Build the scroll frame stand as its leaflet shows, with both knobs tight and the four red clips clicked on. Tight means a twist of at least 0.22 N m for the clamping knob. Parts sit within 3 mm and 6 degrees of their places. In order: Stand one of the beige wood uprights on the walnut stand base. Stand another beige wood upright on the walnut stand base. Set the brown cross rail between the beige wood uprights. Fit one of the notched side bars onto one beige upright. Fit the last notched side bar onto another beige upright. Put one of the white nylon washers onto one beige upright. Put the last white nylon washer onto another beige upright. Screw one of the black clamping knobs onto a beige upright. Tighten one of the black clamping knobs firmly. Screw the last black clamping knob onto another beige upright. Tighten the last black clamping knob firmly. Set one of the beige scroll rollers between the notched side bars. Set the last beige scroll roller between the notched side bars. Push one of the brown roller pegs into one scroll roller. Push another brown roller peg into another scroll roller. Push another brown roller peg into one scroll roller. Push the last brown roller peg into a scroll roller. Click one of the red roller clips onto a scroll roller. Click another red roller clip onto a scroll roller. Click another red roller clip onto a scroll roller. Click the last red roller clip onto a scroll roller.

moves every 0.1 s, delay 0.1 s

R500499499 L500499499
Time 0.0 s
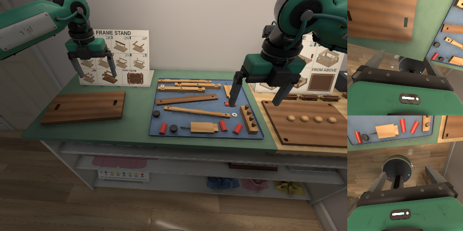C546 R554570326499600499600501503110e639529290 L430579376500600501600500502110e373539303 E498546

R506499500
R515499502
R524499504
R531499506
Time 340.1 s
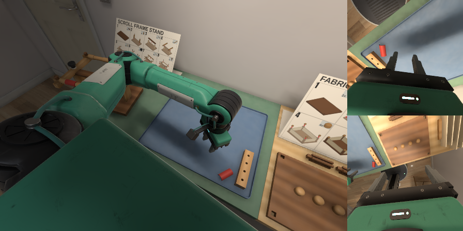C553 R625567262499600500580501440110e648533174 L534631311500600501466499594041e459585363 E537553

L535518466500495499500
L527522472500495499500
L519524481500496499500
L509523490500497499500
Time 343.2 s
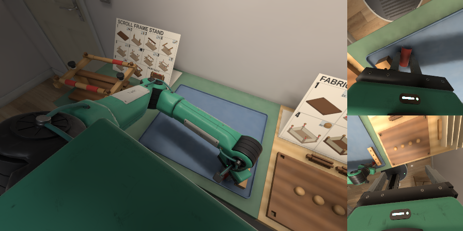C553 R625567262499600500580501440110e648533174 L551658294500600500456500590025e478603352 E537553

hold
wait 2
L499488500
L499476500
L497465502500502500500
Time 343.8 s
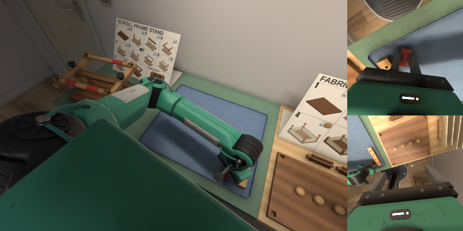C553 R625567262499600500580501440110e648533174 L551655294500600500456500590025e479602352 E537553

L493460506500504501500
L481464517500505501500
L469472528500506500500
L462477535500506500500e453475520
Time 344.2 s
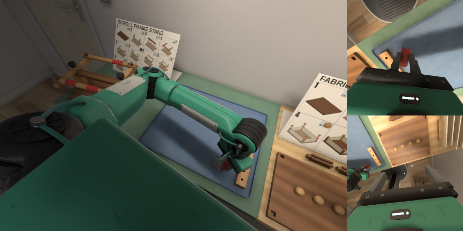C553 R624567262499600500580501440110e647533175 L546640299500600500462500592025e476594357 E537553

L461479536500505501500
L462479535500505501500
L462479534500506500500
L462479535500506500500
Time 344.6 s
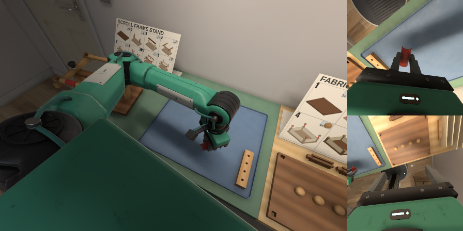C553 R625567262499600500580501440110e648533174 L530630315500600500470500595025e455584364 E537553

L462480536500505501500
L462480536500505501500
L462480535500506500500
L461480535500506500500
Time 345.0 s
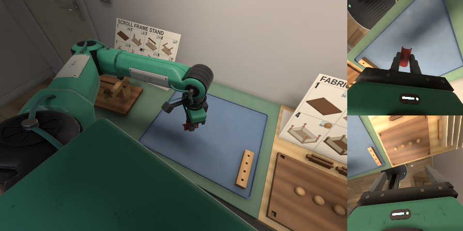C553 R625567262499600500580501440110e648533174 L514622330500600500478500598025e430574364 E537553

L461481535501505500500
L461483536501505501500
L461485536500505501500
L461486536500506500500
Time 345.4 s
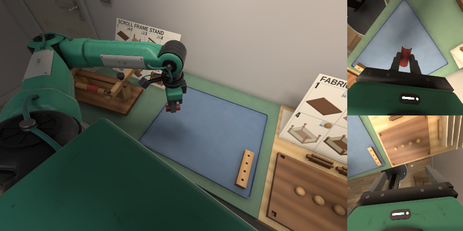C553 R625567262499600500580501440110e648533174 L497614346500600501486499599025e408566357 E537553

L461487536500506500500
L460488536500505500500
L460489536500505501500
L460489537501506501500
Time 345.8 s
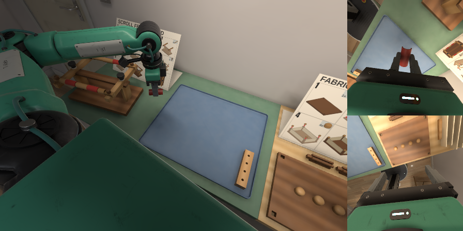C553 R625567262499600500580501440110e648533174 L480609362500600500494500600025e390560347 E537553

L460489536501506500500
L460490536501505500500
L460491536500505500500
L460492536500506501500
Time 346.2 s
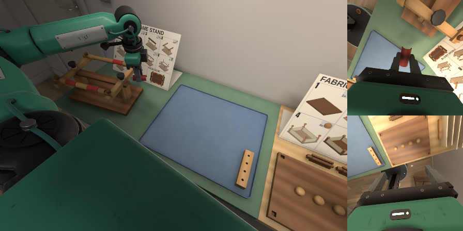C553 R625567262499600500580501440110e648533174 L463604379500600501503499600025e380555338 E537553

L460494536501506501500
L459495536501505500500
L459496536501505500500
L459498536501506500500
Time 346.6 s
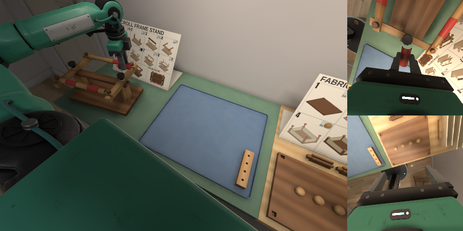C553 R625567262499600500580501440110e648533174 L446602395500600501511499599025e376553333 E537553

L460499536501506500500
L460500536500506501500
L460500536500506501500
L460499537501505501500
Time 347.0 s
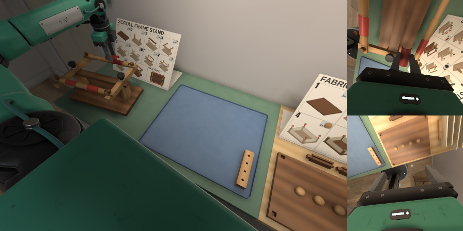C553 R625567262499600500580501440110e649533174 L428602412500600500520500598025e376553333 E537553

L460499537501505500500
L461499536501506500500e513503515
L462500534501506501500e516502517
L468507528501505501500e515503516
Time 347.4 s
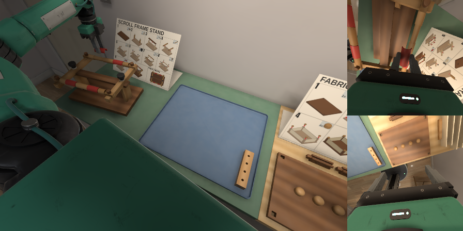C553 R625567262499600500580501440110e649533174 L410603428501600501529499596025e380556338 E537553

L477515521501504501500
L488516513501503501500
L496516504501502501500
L500509500
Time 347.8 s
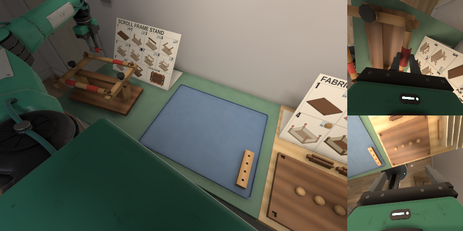C553 R625566262499600500580501440110e649533174 L401609436500600501534499594025e386556343 E537553

hold
hold
hold
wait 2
L501498498
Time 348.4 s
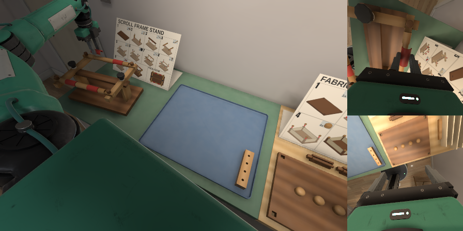C553 R625566262499600500580501440110e649533174 L401611436500600502534499594025e386557343 E537553

L502498497
hold
hold
hold
L500505498
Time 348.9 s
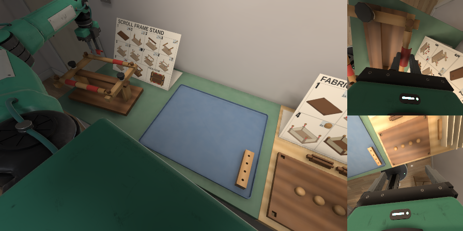C553 R625566262499600500580501440110e649533174 L402611436500600502534499594025e386557343 E537553

L500510498
L500511498501500500500
L500509498
L500507498
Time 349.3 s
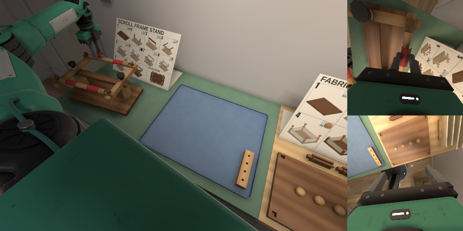C553 R625566262499600500580501440110e649533174 L402614436500600502534498594025e385557343 E537553

L500506499
L500506499
L500505498
L500502498
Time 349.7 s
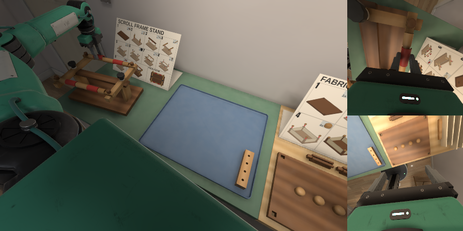C553 R625566262499600500580501440110e649533174 L402618436500600502534498594025e385558343 E537553

hold
hold
L501501499
L501504499
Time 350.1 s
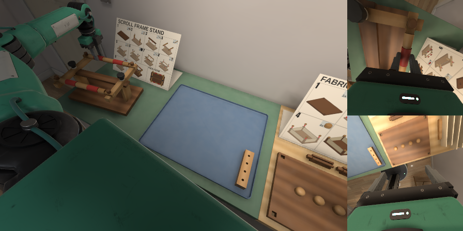C553 R625566262499600500580501440110e649533174 L402619436500600502534498594025e385558342 E537553

L500505499
L500508498
L500510498
L500511497
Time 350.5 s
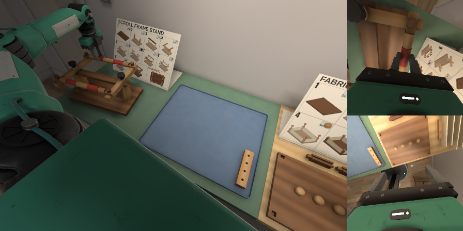C553 R625567262499600500580501440110e648533175 L401620437500600503534497594025e385558343 E537553

hold
hold
L500507496
L500504496
L500501496
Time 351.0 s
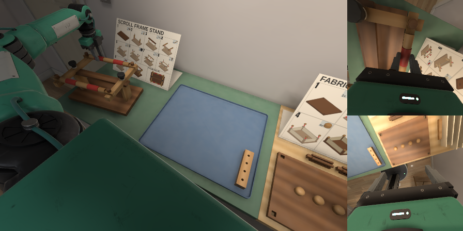C553 R625567262499600500580501440110e648533175 L401620437500600504534496594025e385559343 E537553

L500499496
L500498497
L500498498500501501512
hold
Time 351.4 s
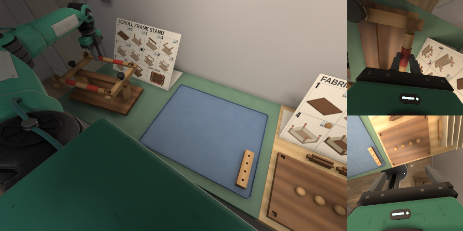C553 R625566262499600500580501440110e649533174 L402620436500600502534498594025e385558343 E537553

hold
hold
L500498498
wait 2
L500488499
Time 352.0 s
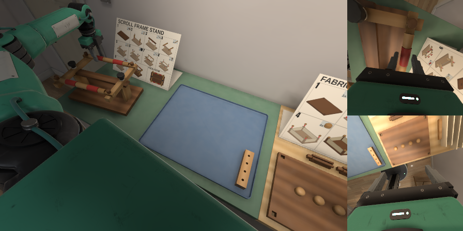C553 R625566262499600500580501440110e649533174 L402620436499600502535498594037e385558342 E537553

L500477498
L497469497
L492466496500499500503
L478472492
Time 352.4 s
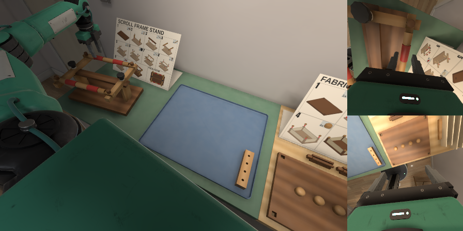C553 R625566262499600500580501440110e649533174 L401612435499600503535498594037e385557342 E537553

L463482488500500500500
L453489485
L449492483
L448493482
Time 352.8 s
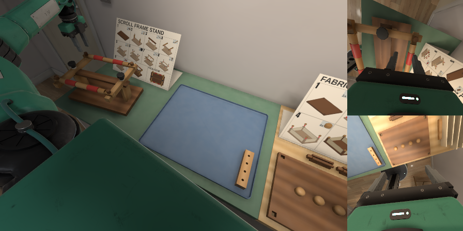C553 R625566262499600500580501440110e649533174 L387603432500600503534498594040e380554337 E537553

L448493483
L448494483
L449494483
L450493483
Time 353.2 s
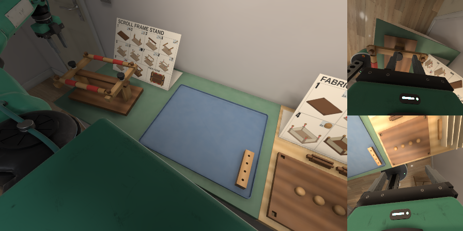C553 R625566262499600500580501440110e649533174 L364601425500600503534498594040e374552331 E537553

L453493484
L459495486
L467496488
L476496491
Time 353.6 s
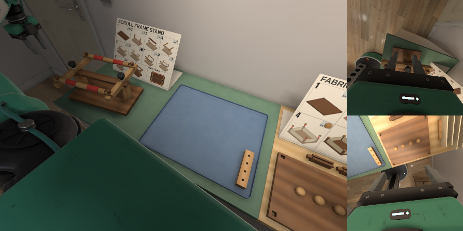C553 R625566262499600500580501440110e649533174 L344599419500600503534498594040e373551329 E537553

L484496494
L492498496
L498499498
hold
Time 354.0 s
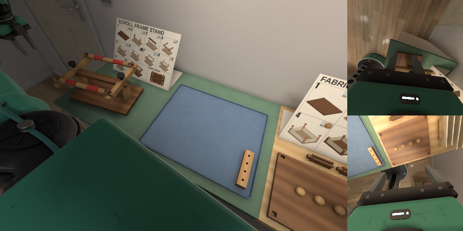C553 R625566262499600500580501440110e649533174 L336598416500600503534498594040e374552330 E537553

hold
hold
hold
hold
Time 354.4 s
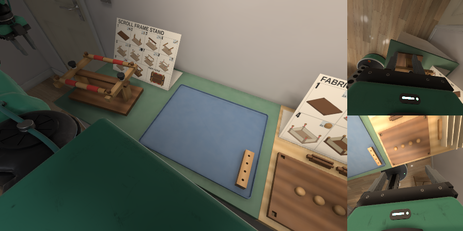C553 R625566262499600500580501440110e649533174 L336598416499600503534498594040e374552330 E537553

hold
hold
hold
hold
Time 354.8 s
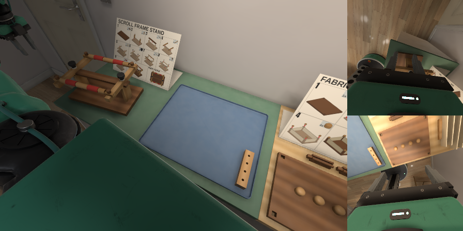C553 R625566262499600500580501440110e649533174 L336598416499600503534498594040e374552330 E537553

done
